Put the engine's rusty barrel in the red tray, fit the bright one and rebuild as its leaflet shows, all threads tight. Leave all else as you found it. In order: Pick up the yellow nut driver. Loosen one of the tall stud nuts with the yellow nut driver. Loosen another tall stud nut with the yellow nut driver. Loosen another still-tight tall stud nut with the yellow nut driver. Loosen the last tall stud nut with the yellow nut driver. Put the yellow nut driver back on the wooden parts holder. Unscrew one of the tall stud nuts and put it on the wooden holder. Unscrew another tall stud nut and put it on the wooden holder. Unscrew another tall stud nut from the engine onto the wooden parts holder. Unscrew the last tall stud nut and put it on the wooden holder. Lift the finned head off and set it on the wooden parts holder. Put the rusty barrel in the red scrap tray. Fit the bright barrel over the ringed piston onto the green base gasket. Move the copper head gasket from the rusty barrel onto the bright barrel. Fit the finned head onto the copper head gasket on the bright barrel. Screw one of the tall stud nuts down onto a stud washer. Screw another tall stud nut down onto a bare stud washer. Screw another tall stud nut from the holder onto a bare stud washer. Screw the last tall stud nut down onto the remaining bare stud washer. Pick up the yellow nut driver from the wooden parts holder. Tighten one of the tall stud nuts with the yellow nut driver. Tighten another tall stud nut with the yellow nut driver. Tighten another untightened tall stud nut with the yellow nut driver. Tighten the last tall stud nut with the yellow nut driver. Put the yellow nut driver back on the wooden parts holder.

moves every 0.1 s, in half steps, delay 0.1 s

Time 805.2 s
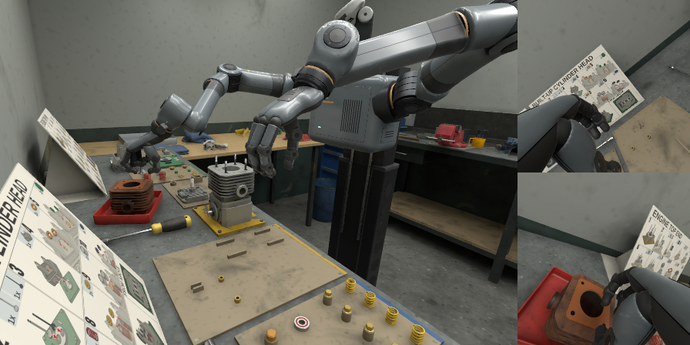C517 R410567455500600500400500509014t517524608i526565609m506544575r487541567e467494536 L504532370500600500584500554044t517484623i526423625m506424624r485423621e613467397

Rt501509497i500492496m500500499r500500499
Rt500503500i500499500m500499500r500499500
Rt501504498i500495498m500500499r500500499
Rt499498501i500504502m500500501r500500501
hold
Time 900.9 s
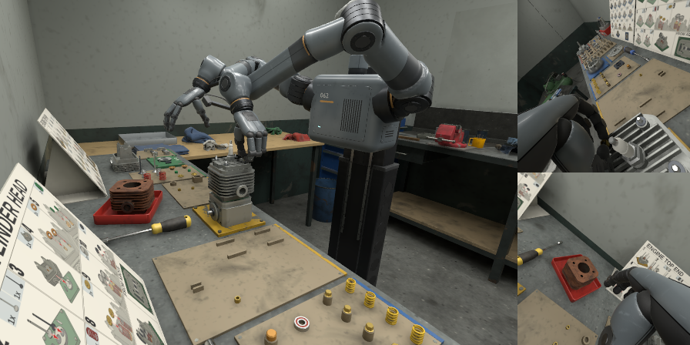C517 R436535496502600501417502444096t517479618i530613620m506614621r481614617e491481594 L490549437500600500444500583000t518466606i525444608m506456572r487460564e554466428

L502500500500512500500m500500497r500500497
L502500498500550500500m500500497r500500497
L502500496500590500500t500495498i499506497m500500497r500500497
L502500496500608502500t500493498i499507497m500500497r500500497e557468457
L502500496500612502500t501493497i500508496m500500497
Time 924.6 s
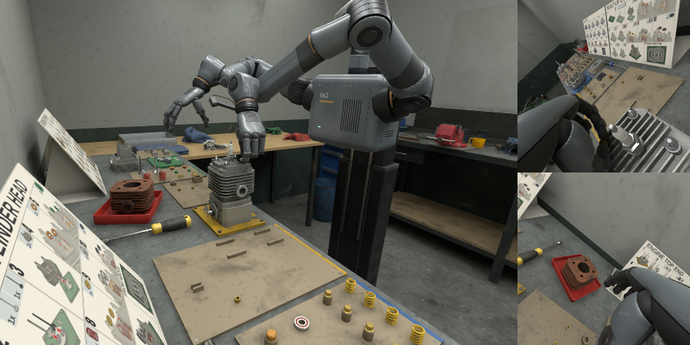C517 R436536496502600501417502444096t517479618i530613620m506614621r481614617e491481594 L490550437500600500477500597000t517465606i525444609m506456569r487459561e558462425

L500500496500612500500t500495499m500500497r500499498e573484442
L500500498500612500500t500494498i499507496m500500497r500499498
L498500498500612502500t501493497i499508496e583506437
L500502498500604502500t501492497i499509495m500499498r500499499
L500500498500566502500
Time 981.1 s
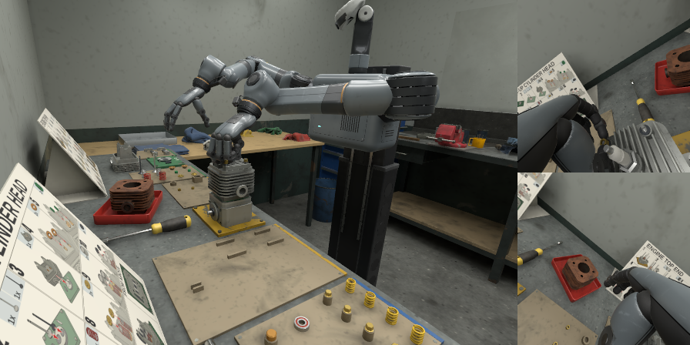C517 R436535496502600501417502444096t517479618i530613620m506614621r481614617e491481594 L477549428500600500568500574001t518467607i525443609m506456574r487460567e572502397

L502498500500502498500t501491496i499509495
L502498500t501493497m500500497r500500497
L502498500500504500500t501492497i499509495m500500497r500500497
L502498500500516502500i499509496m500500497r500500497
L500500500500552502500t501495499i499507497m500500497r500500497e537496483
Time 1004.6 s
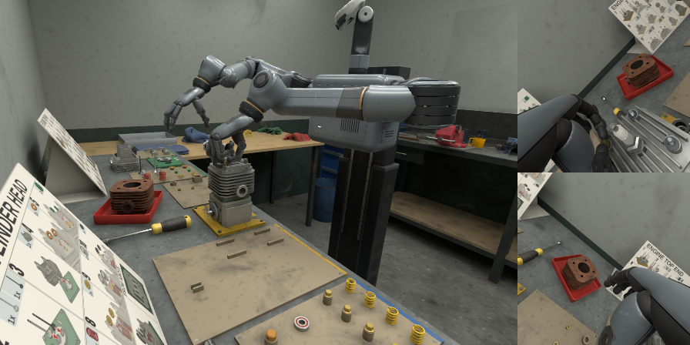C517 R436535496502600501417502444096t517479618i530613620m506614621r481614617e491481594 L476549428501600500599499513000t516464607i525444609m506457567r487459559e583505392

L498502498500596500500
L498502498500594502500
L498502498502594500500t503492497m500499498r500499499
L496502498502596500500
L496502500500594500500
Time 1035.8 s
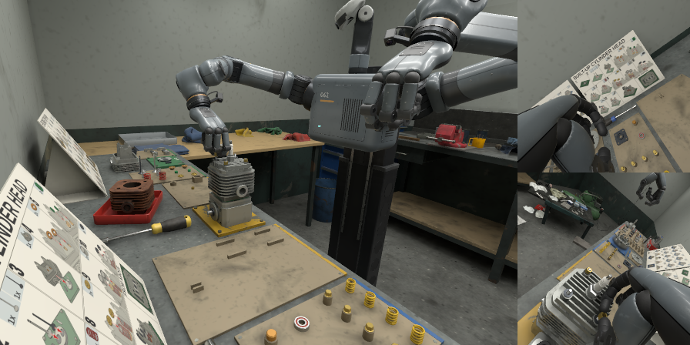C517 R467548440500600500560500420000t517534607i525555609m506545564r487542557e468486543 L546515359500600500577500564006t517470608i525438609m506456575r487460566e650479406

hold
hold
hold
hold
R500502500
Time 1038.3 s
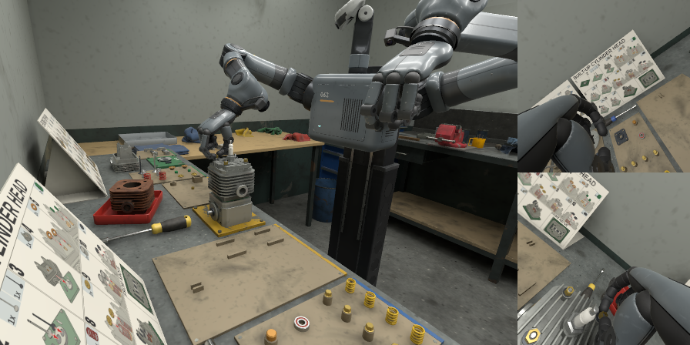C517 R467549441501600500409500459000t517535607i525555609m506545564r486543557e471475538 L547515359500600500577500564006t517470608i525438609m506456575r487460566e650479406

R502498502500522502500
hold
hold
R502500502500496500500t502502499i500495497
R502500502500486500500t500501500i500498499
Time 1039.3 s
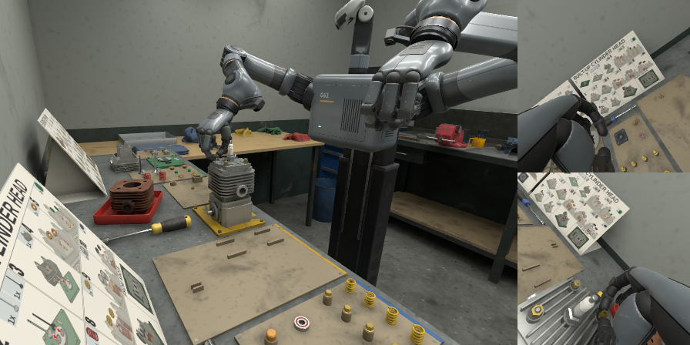C517 R467549441500600501448501415003t516533608i525559610m506545564r486543557e471476550 L546514359500600500577500564006t517470608i525438609m506456575r487460566e650479406

R498498496498420500500t500498500i500505499m500499505r500499505e505488518
R500498496498426500500m500500506r500497507
R498496496500430498500t501500500i500501500m500500506r500498507
R500498496500432498500m500500506r500499505e483544491
R502500496500426498500i500499500e477572486
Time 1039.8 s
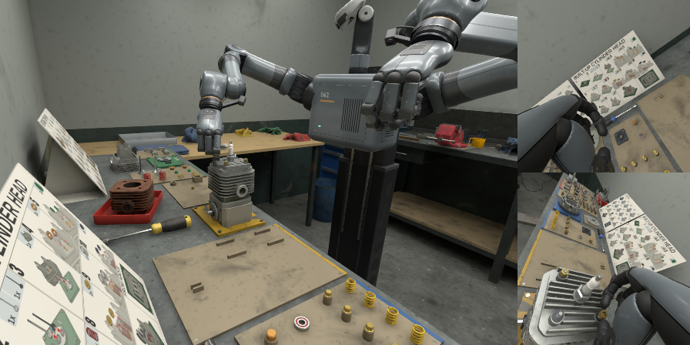C517 R467548440500600500514500401007t517530607i525563609m506544572r487540565e470479550 L547514359500600500577500564006t517470608i525438609m506456575r487460566e650479406

R502500500500416498500
R502498498500422498500m500500501r500500501
R504496498500456500500
R502498500500486500500
R500498502
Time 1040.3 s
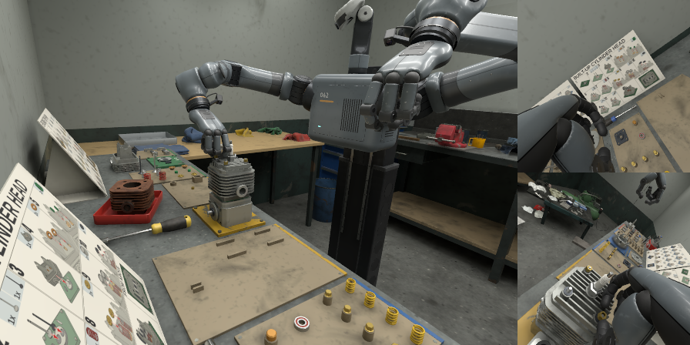C517 R467548440500600499560499420007t517530607i525563609m506544574r487540567e467489543 L547515359500600500577500564006t517470608i525438609m506456575r487460566e650479406

R500500502
hold
hold
R498502498
hold
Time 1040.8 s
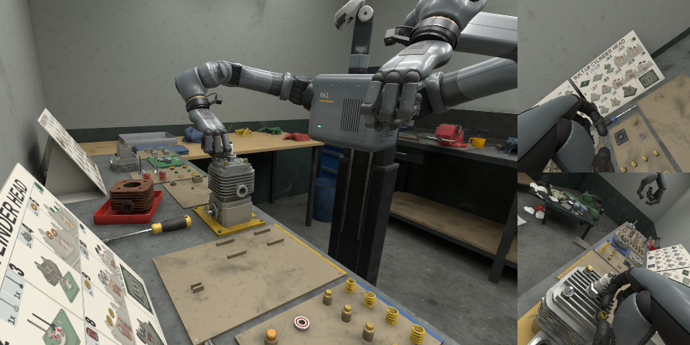C517 R467549440500600500560500420007t517530607i525563609m506544574r487540567e467490543 L546515359500600500577500564006t517470608i525438609m506456575r487460566e650479406

hold
R500500502t500501500i500498500
R500500502t500504500i500495500
Rt500504500
Rt500504500i500495500
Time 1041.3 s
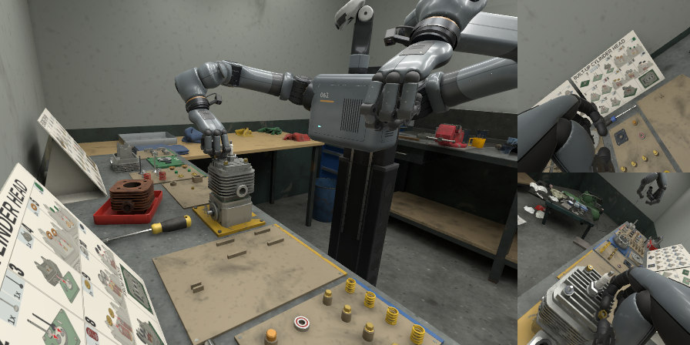C517 R467549440500600500560500420003t517532607i525559609m506544574r487540567e467490543 L546514359500600500577500564006t517470608i525438609m506456575r487460566e650479406

R500500502500502500500i500500499
R498500502t500498500i500499499
Rt501501499i500496498r500500499
R500500500500502500500t501505497i499492496m500500497r500500497
R500500500500504500500t501508496i499491495
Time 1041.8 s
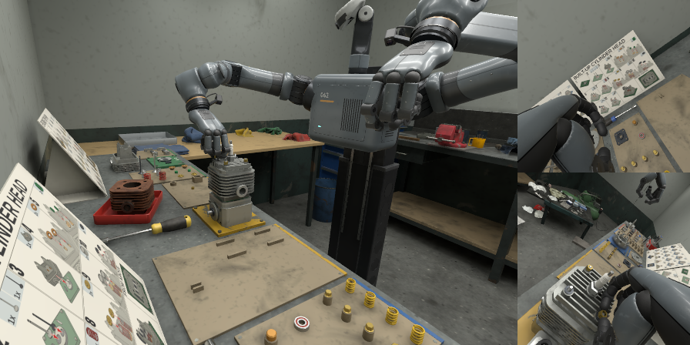C517 R467549440500600500559500419000t518534607i525557609m506544574r487540565e467490544 L547514359500600500577500564006t517470608i525438609m506456575r487460566e650479406

R498500502500510500500t501508496i499491495m500500497r500500497
R496500504500542502500t501506497i499493496m500500497r500500497
R494500504502576502500t501505498m500500497r500500497e511454541
R497500506500584500500t501506498m500500497r500500497
R499500506498578500500t502506498i500492496m500500497r500500497
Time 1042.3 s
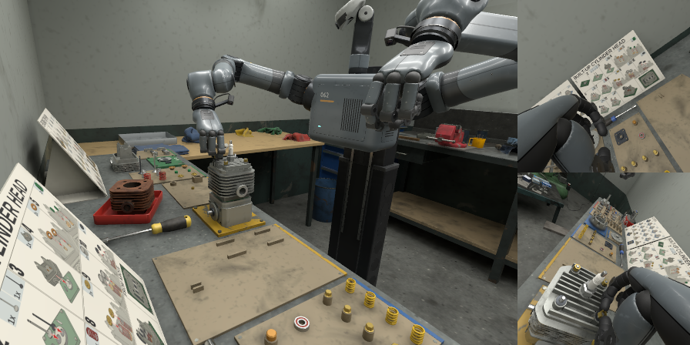C517 R466549440500600501517501402000t517536606i525557608m506544569r487540561e469482550 L547514359500600500577500564006t517470608i525438609m506456575r487460566e650479406

R500502504498574500500m500500497
R502502504498576500500t502507497i499490495m500500497r500501498e499508510
R502502504498580502500m500500497
R502502504500586502500m500501498r500501499
R504502504500592502500t502508497r500501499
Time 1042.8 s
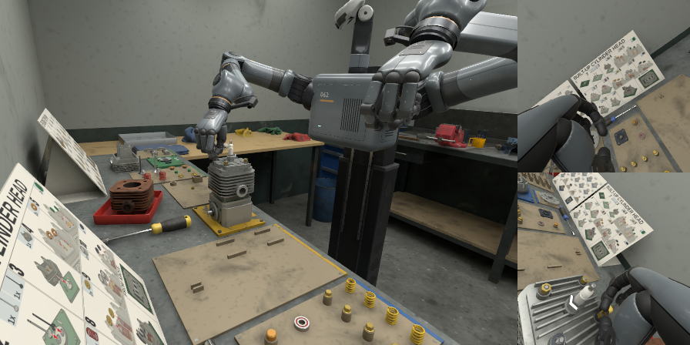C517 R466549441500600500447500415000t517536606i525556609m506545564r487541558e469482551 L546514359500600500577500564006t517470608i525438609m506456575r487460566e650479406

R506502503500598502500
R506502503500598502500
R506502501500570502500e503496442
R504502500500530502500
hold
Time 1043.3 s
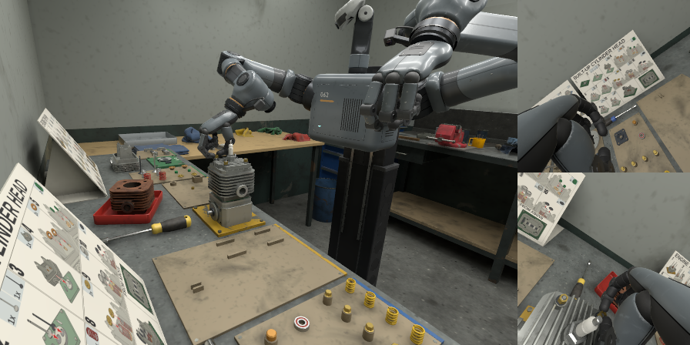C517 R467549442499600500405499468000t516536607i525556609m506545564r487542557e469482538 L546515359500600500577500564006t517470608i525438609m506456575r487460566e650479406

hold
R502502500500496498500t503507497r500501499
R502502500500486498500t502503499i500496498
R500502498502452500500t500499500i500501500r500499500
R500502498502420500500r500499501
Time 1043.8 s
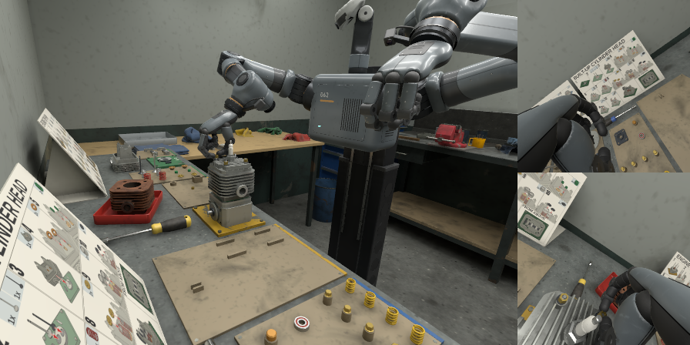C517 R467549442500600500409500459000t516535607i525556609m506545564r486543556e469482539 L546514359500600500577500564006t517470608i525438609m506456575r487460566e650479406

R498500498500406498500t500498500i500502500e502500568
R496500498500402498500t500498500i500502500
R498498498500408498500t500496500i500503500
R498498496498418498500t500497500i500503500
R498498496498422498500t500499500i500503500m500500501r500500501
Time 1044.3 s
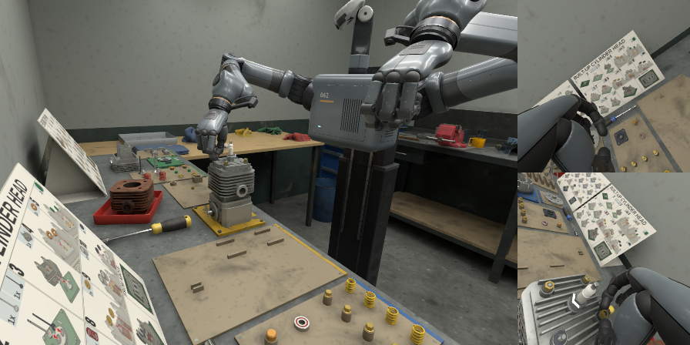C517 R467549441500600501478500403005t516531607i525561609m506545564r487542557e469483553 L547514359500600500577500564006t517470608i525438609m506456575r487460566e650479406

R498500498500424498500t501500501m500499505r500499505
R500498496500422500500t501500501m500500506r500499505e490530479
R502498496500414500500m500500506r500499506e483564467
R502498498500410498500t501499500m500500505r500499505
R502498500500438498500m500499505
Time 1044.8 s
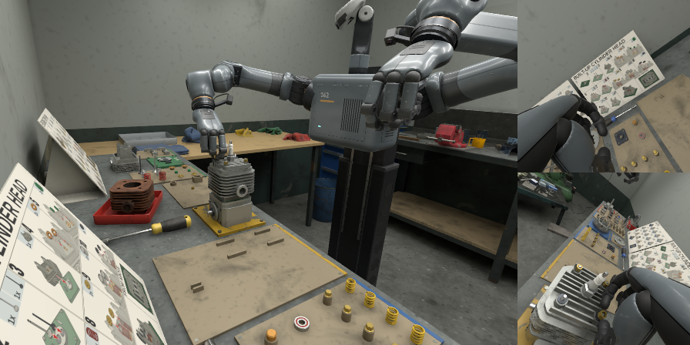C517 R466549440500600500551500414006t517531608i525563609m506545571r487540564e467493546 L547514359500600500577500564006t517470608i525438609m506456575r487460566e650479406

Rr500500502
R502500502502496500500
hold
Rt500502500i500497499
R498500500t500505500i500495499
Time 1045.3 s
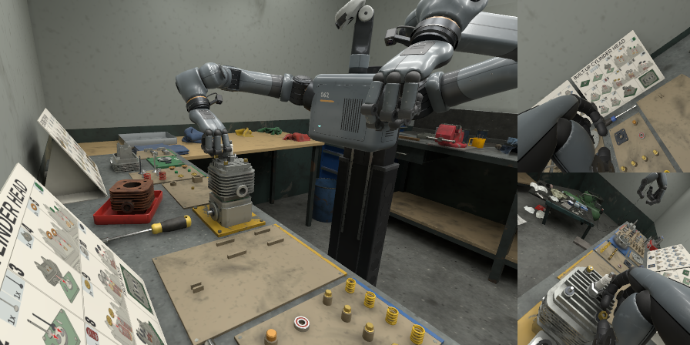C517 R467549440500600500560500420006t517530607i525562609m506544575r487540566e467494544 L547514359500600500577500564006t517470608i525438609m506456575r487460566e650479406

R498500500i500495500
Ri500495500
Rt500502500i500501500
Rt500498500i500499500
R498500502500502500500t501501499i500496498m500500499r500500499
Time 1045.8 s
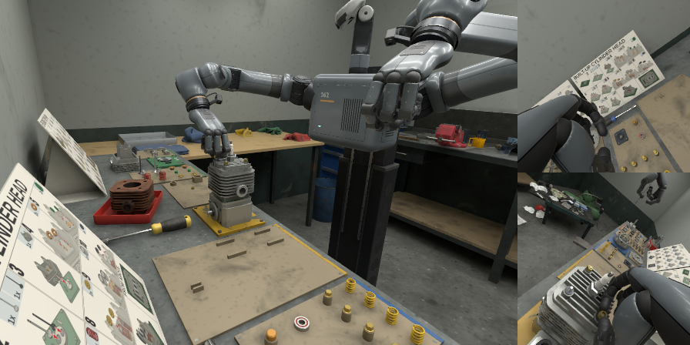C517 R467549440500600500560500420000t517535608i525559609m506544575r487540566e467494544 L547514359500600500577500564006t517470608i525438609m506456575r487460566e650479406

Rt501505497i499492496m500500497r500500497
R498500500500502500500t501504498i500494497
R498500502500504500500t500504498i499493496m500500497r500500497
R498500502500508500500t501503499i500494497m500500497r500500497
R496500502500536500500t501502499i500495497m500500497r500500497
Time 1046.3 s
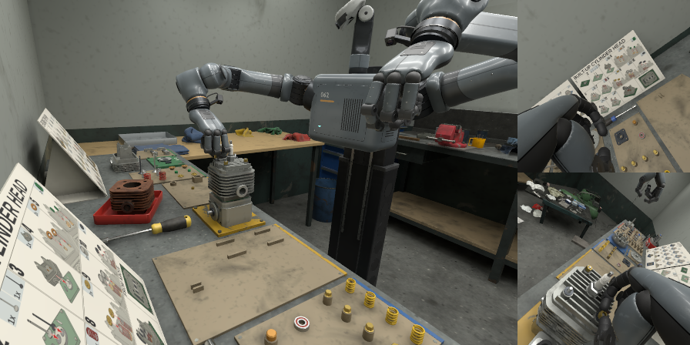C517 R467549440500600500558500418000t517535607i525557609m506544571r487540563e466494545 L547515359500600500577500564006t517470608i525438609m506456575r487460566e650479406

R496502504500570502500t501503499i500494497m500500497r500500497
R497502506500584502500t500504498i499494496m500500497r500500497e510460543
R499502506500582500500t500505498i499493496m500500497
R500502506498582500500t501506497i499492495m500500497r500501498
R500502506498584500500t501507497i499491495m500500497e499514512
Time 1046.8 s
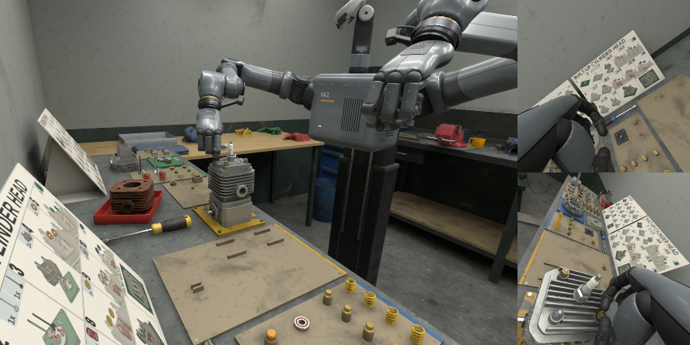C517 R466549441500600501490501401000t517535606i525557609m506544566r487541558e468486554 L547515359500600500577500564006t517470608i525438609m506456575r487460566e650479406

R502502506498588500500m500501498r500501499
R502502506500594502500r500501499
R504502504500598502500r500501499
R504502504500600502500r500501499e496504432
R504502504500592502500
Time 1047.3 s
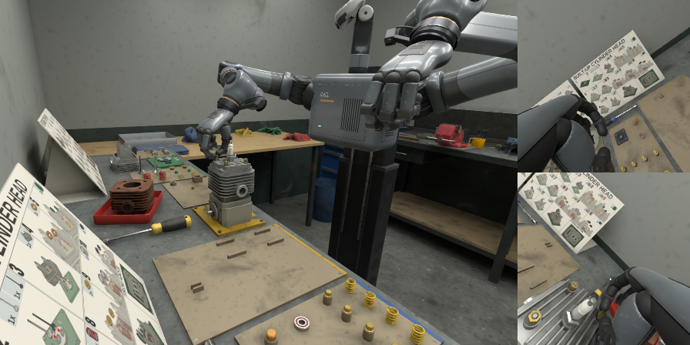C517 R467549442501600500417501445000t517536606i525557609m506545564r486542557e467490545 L546514359500600500577500564006t517470608i525438609m506456575r487460566e650479406

R504502502500558502500
hold
hold
R502502502500500500500
hold
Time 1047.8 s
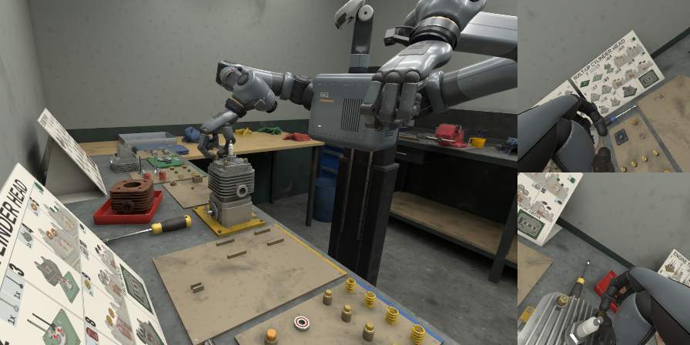C517 R467549442500600500405500467000t516536606i525557609m506545564r486543556e467491538 L546514359500600500577500564006t517470608i525438609m506456575r487460566e650479406

Rt502505498i500493496
R502502502500496500500t501502500i500497499
R502502500500486500500t500499500i500501500
R500502500502454498500t500498500
R498502498502420498500t500497500i500502500e500494566
R496500498500404498500t500497500i500503500
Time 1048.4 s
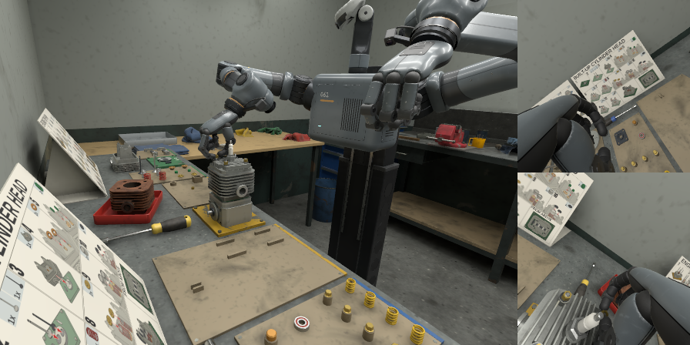C517 R467549441501600501416501446001t517534607i525558609m506545564r486543556e467490546 L547515359500600500577500564006t517470608i525438609m506456575r487460566e650479406

R496498500498402498500t500497500i500503500
R496498498498406498500i500503500m500500502r500499502
R496496496498412498500m500499505r500499505e505486518
R498496496498414498500t500499501m500499506r500499505
R498496496498416500500m500499507r500499505
